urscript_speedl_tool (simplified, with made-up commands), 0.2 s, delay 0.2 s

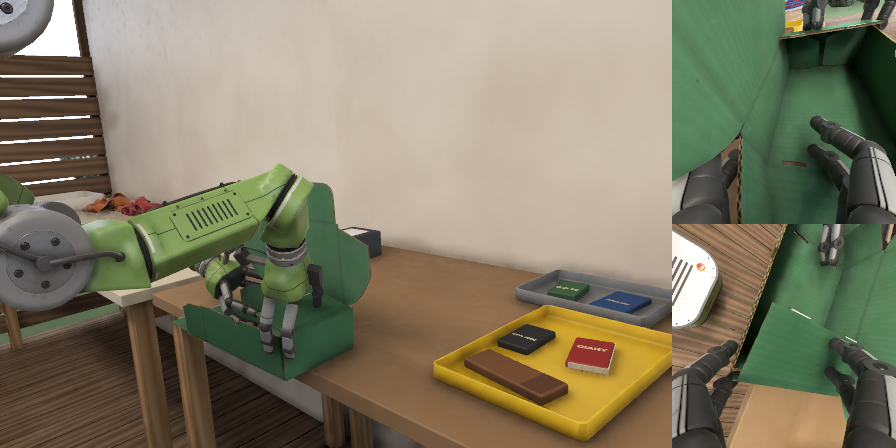R -91 325 824, -4 89 45, 36 -41 84, 101, tips 19 -59 147, 18 58 147, -18 57 147, -18 -58 147. L -170 369 1023, 75 49 -45, -60 20 -78, 56, tips 18 36 147, 18 -35 147, -18 -36 147, -18 36 147. Base. Camera 406, -1 20 98, 100 7 0

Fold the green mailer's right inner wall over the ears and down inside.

right: speedl(in_tool([0.000, 0.000, 0.000, 0.00, 0.00, 0.00]), a=5)
right: rq_move(56)
right: set_thumb([0.001, 0.007, -0.002])
right: set_index([0.000, 0.000, 0.000])
right: set_middle([0.000, 0.000, 0.000])
right: set_ring([0.000, 0.000, 0.000])
left: speedl(in_tool([0.000, 0.000, 0.000, 0.00, 0.00, 0.00]), a=5)
left: rq_move(172)
left: set_thumb([0.000, 0.000, 0.000])
left: set_index([0.000, 0.000, 0.000])
left: set_middle([0.000, 0.000, 0.000])
left: set_ring([0.000, 0.000, 0.000])
set_base([0.000, 0.000, 0.00])
